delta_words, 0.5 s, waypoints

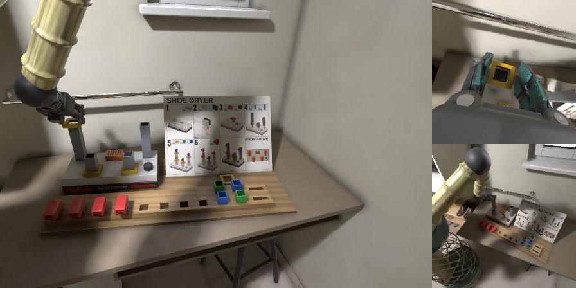R -450 385 785, -13 65 75, 98 0 17, 53. Camera 633, 3 51 86, 100 -6 0

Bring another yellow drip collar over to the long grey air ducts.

R down 12 close 6
